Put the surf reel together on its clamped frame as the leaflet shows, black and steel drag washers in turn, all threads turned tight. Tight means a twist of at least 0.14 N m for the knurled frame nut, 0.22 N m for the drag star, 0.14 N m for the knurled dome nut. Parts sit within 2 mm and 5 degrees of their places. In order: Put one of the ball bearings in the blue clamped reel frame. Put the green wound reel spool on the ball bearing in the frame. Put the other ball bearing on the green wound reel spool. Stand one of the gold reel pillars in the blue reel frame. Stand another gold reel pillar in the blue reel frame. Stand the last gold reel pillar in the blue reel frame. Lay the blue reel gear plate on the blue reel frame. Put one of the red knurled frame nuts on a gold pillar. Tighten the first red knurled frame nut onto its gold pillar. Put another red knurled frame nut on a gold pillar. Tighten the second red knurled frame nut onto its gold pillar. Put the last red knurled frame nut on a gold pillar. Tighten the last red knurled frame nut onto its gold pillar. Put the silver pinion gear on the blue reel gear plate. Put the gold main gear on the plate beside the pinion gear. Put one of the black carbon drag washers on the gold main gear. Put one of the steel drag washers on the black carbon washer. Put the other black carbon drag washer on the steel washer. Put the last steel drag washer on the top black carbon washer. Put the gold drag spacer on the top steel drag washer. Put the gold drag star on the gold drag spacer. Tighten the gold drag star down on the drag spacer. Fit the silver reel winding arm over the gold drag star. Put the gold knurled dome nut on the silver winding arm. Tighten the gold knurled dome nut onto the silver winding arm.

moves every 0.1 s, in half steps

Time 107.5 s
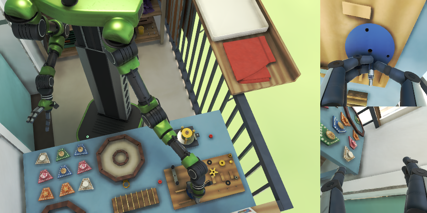C564 R355883408479514403471405492126t500425646i512574647m488574647e370853546 L559915325489599502531506405000t500509629i512491631m488492631e507851408

Lt500496500i500505500m500505500
Lt500499499i500501499m500501499
hold
hold
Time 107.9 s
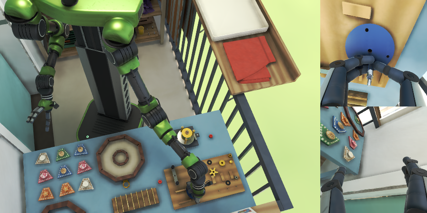C564 R355883408479514403471405492126t500425646i512574647m488574647e370853546 L559915325489599502531506405000t500508629i512493630m488493630e507851408

Lt500497499i500503499m500502499
hold
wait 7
L499500501t500498499
hold
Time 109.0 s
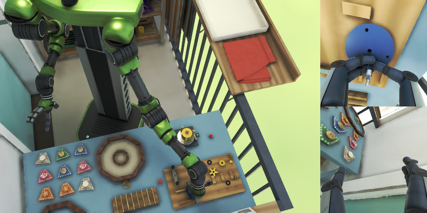C564 R355883408479514403471405492126t500425646i512574647m488574647e370853546 L559915325489599502531506405000t500506629i512494630m488494630e507851408

hold
L499484501
L497464503
L497440506
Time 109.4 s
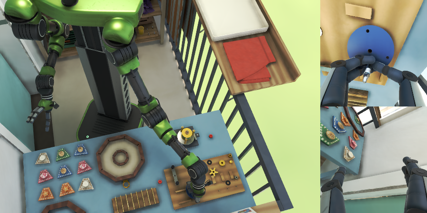C564 R355883408479514403471405492126t500425646i512574647m488574647e370853546 L559912325489599502531505405000t500506629i512494630m488494630e507852408

L493426513500502500500
L486428536501504499500
L477440560503506497500
L471452582501508496500m500501500
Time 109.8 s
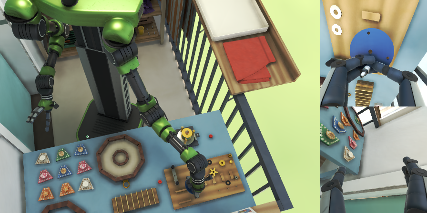C564 R355883408479515403471405492126t500425646i512574647m488574647e370853546 L557902330490599502529505405000t500506629i512494631m488495630e505855412

L467462592501510496500
L464466598501510496500
L463468599501510496500
L463470599504510496500
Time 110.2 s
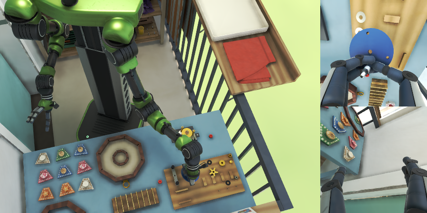C564 R355883408479514403471405492126t500425646i512574647m488574647e370853546 L552896345493600503525504403000t500506629i512494631m488495630e498863422

L461472598504510496500m500501500
L464474598504512496500
L464474598501510496500
L464474598501510496500
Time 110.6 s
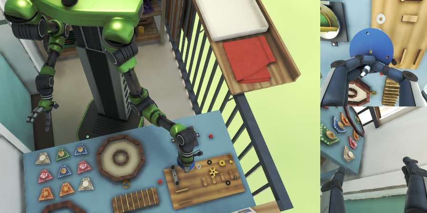C564 R355883408479514403471405492126t500425646i512574647m488574647e370853546 L546891360496600504519505402000t500506629i512494631m488495630e492868432

L463472599501510496500
L463472599503510494500
L463474599503510494500
L463474599503510494500
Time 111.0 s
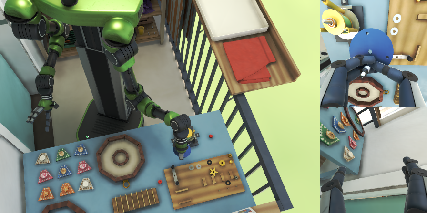C564 R355883408479514403471405492126t500425646i512574647m488574647e370853546 L540887376499600504514505401000t500506629i512494631m488495630e484872442

L463476599501512496500
L463476599501510496500
L464478598501510496500
L464484595501510496500
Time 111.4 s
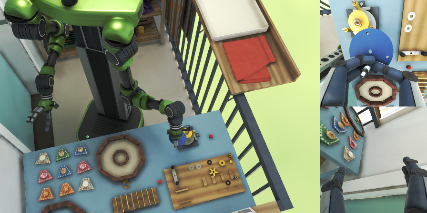C564 R355883408479514403471405492126t500425646i512574647m488574647e370853546 L535883391502600504509504400000t500506629i512494631m488495630e476874451

L468492588503510497500
L476508565
L486522536
L494524516
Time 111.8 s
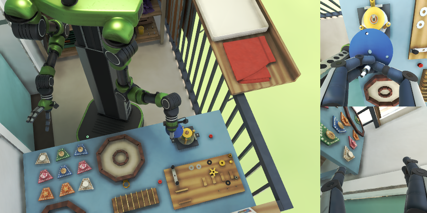C564 R354883408479514403471405492126t500425646i512574647m488574647e370853546 L531884401503600505505505400000t500506629i512494631m488495630e469874457

L499520504
L499512501501500499500
hold
hold
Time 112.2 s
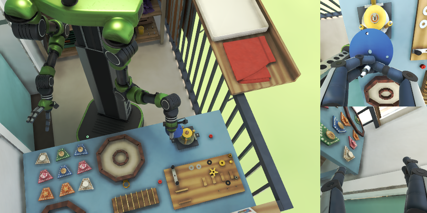C564 R355883408479514403471405492126t500425646i512574647m488574647e370853546 L531886401504600506505505400000t500506629i512494631m488495630e467874458

hold
L500500500
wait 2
L517502499505504491500
L534504499512506481500
L548506498519508474500
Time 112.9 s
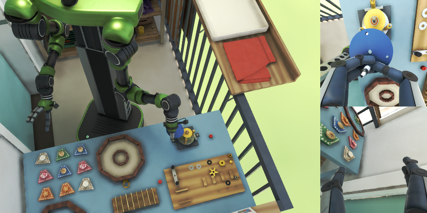C564 R354883408479514403471405492126t500425646i512574647m488574647e370853546 L533886401508599508504507400000t500506629i512494631m488495630e468874457

L557508498520510469500
L561508499517508472500
L562508500513506480500
L554512501
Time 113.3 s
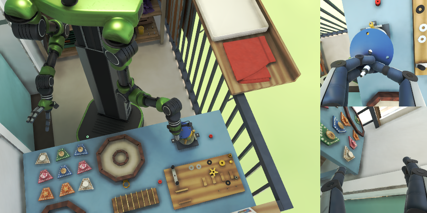C564 R355883408479514403471405492126t500425646i512574647m488574647e370853546 L543887401522596517501517401000t500506629i512494631m488495630e471874455

L543516501
L527516500
L514512499
hold
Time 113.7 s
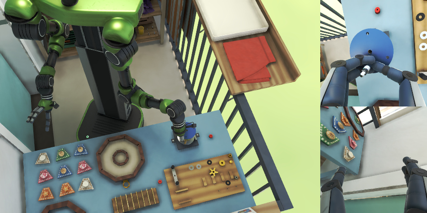C564 R355883408479514403471405492126t500425646i512574647m488574647e370853546 L548889401524595518501519402000t500506629i512494631m488495630e473874453

hold
hold
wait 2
L499504501
L499508501
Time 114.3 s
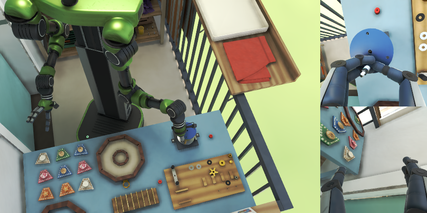C564 R355883408479514403471405492126t500425646i512574647m488574647e370853546 L548890401524595518501518402000t500506629i512494631m488495630e473874453

L499512501
L500514500501500501500
L500516500
L500516500
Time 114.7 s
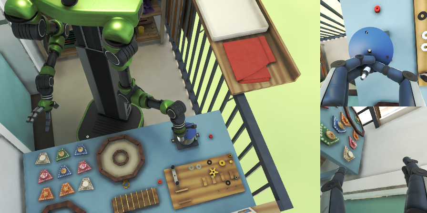C564 R355883408479514403471405492126t500425646i512574647m488574647e370853546 L549892401524595519501519402000t500506629i512494631m488495630e473874454

L499518501501500501500
L499518501
L499518501
L499516501
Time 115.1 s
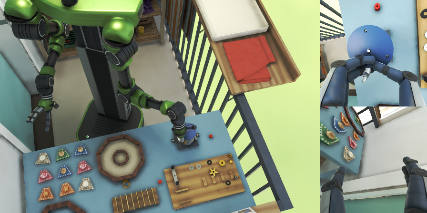C564 R355883408479514403471405492126t500425646i512574647m488574647e370853546 L549894402523595519501520402000t500506629i512494630m488495630e472874454

L499516501
Lt500498499
hold
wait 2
L499504501t500502500i500498500m500497500
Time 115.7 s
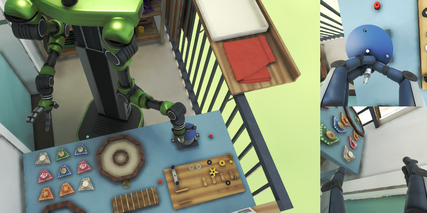C564 R355883408479514403471405492126t500425646i512574647m488574647e370852546 L549896402523595519501520402000t500505629i512495630m488495630e472874455

Lt500509501i500492501m500491501
Lt500513501i500488501m500487501
Lt500512501i500488501m500488501
Li500490500m500492500
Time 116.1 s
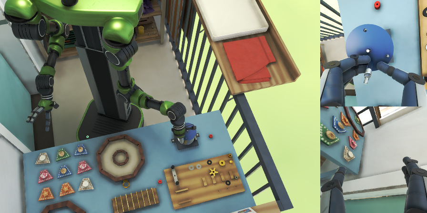C564 R355883408479514403471405492126t500425646i512574647m488574647e370853546 L548896402523595519501520402016t500516629i512484631m488483631e472874455

Lt500505501i500495500m500497500
Lt500504500i500499500
hold
hold
Lt500502501i500501500
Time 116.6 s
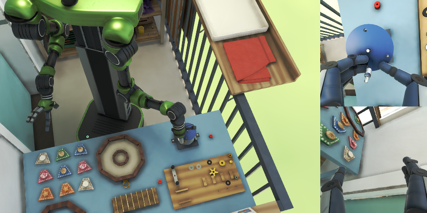C564 R354883408479514403471405492126t500425646i512574647m488574647e370853546 L548896402523595519501519402022t500520629i512482631m488482631e472874455

L500502500
hold
L501500499
Lt500501501
Lt500500501
L500502500
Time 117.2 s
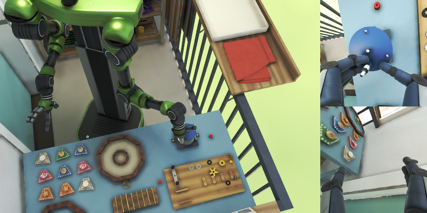C564 R355883408479514403471405492126t500425646i512574647m488574647e370853546 L549895402523595519501519402021t500520629i512482631m488482631e472874455

Lt500499501
hold
hold
L516496506493500510500
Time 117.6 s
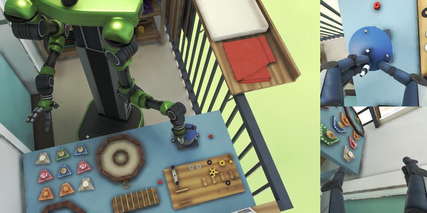C564 R354883408479514403471405492126t500425646i512574647m488574647e370853546 L548895401523595519501519402020t500519630i512482631m488482631e472874455

L533490514485500519500
L552488521478502526500
L560492526476502529500
L560496526477504528500t500500499
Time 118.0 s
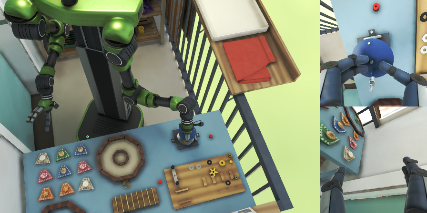C564 R355883408479514403471405492126t500425646i512574647m488574647e370853546 L556894404510599508498508400021t500520630i512482631m488482631e479873452

L553500525480502525500
L536502517487502518500
hold
L507502504496500504500
